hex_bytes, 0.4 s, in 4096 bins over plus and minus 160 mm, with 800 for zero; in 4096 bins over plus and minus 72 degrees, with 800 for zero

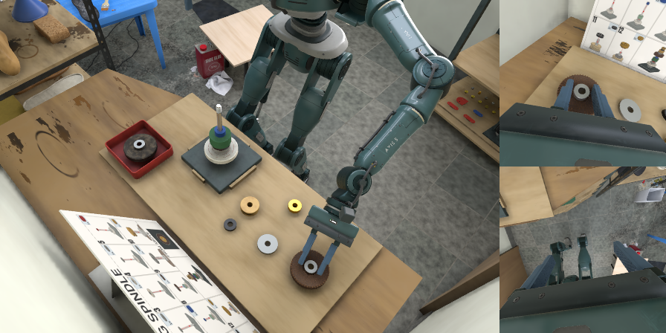R -197 596 977, 0 100 0, -75 0 66, 110. L 161 802 285, -44 51 -74, -86 0 51, 35. Base. Camera 857, 2 83 56, 100 -3 0

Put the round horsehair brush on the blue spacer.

80080080080080080000084F8187CC800800800CE9800800800
